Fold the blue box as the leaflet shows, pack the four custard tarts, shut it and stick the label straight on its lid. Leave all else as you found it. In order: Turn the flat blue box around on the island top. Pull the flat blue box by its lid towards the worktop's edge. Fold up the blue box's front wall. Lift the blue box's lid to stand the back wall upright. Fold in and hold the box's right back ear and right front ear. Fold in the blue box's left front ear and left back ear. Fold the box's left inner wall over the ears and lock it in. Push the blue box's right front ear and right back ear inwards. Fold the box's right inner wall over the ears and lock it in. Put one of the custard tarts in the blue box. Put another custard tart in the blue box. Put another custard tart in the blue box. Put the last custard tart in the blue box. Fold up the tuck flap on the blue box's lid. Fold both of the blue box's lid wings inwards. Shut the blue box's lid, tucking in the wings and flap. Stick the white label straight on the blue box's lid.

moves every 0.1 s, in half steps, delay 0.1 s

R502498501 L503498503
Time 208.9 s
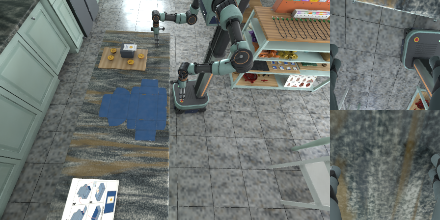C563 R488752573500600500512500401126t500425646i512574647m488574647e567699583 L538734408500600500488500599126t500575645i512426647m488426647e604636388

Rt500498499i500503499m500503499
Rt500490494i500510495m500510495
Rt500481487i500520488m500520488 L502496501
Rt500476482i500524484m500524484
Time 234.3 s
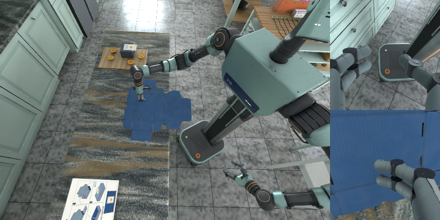C563 R468736387509596472489473404073t500404632i512495636m488495636e537683431 L605730276471562572592499538040t500529645i512472647m488472647e686648247

R501484450498532487500 L493484518503514537500
R502482449498532487500 L491484516503512537500
R502480449496530486500 L491484516500512537500
R502478449497530485500 L491484516498510536500
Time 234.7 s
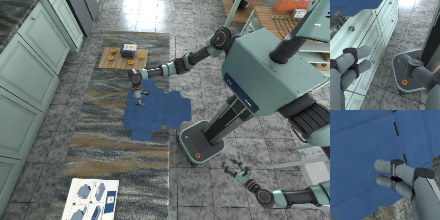C563 R468733375511594468463474411073t500404632i512495636m488495636e535684423 L602727280463552577593524529040t500529645i512472647m488472647e688651249

R500476448499530486500 L490484515497508537500
R502476446499530486500 L490482512499508538500
R505474446499530486500 L491482511497506537500
R505472446500530484500 L491482511496504539500
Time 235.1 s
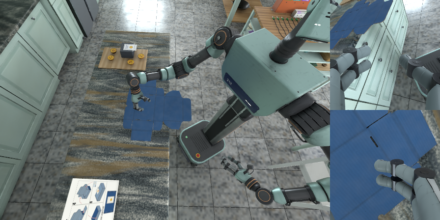C563 R468728364513592464442478422073t500404632i512495636m488495636e533684414 L600723283455541579584549522040t500529645i512472647m488472647e689653252

R506470444500530484500 L491482511496504539500
R506468444500530484500 L491482508493502539500
R507466446502530483500 L491482508493502539500
R509464444502530483500 L491482508491500538500
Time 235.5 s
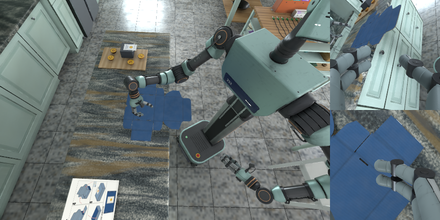C563 R469722351516591461423486437073t500404632i512495636m488495636e531683405 L597720285447530579568572518040t500529645i512472647m488472647e690655255

R511464444502530483500 L490482505491498538500
R510464445502528483500 L492484503490498536500
R512460447502528483500 L492484501490496536500
R513458445503530481500 L492482501489494538500
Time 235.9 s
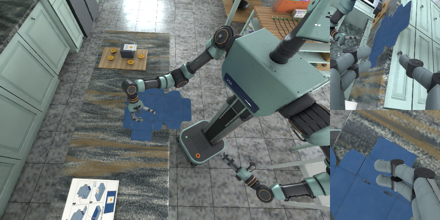C563 R470715339519589459411498455073t500404632i512495636m488495636e530681396 L595716285440520577546588513040t500529645i512472647m488472647e692657258

R513458445504528483500 L492482501487494536500
R516456445504528483500 L492484501487494536500
R516454445504528483500 L492484501487494536500
R516456448504528483500 L492482501488492535500
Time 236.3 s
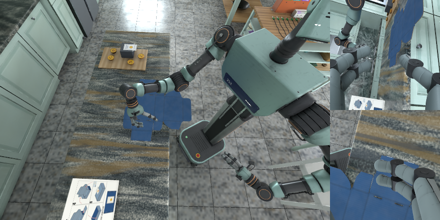C563 R473706326521588457404511476073t500404632i512495636m488495636e529677386 L592713285433509573519598506040t500529645i512472647m488472647e693659261

R511464459503522487500 L493486499492494528500
R507482480501512493500 L497492500495498515500
hold
hold
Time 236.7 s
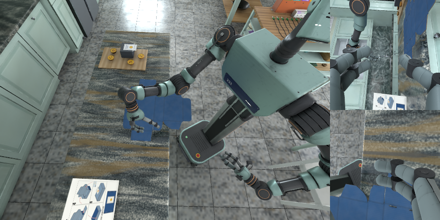C563 R475699317523587456403521491073t500404632i512495636m488495636e528674379 L591710284429500571500600500040t500529645i512472647m488472647e693663265

hold
hold
R502498504
L503498505
hold
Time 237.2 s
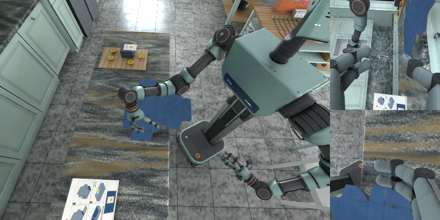C563 R475699317523587456403521491073t500404632i512495636m488495636e528674379 L591710284429500571500600500040t500529645i512472647m488472647e693662264

hold
hold
B501499497
B502496487
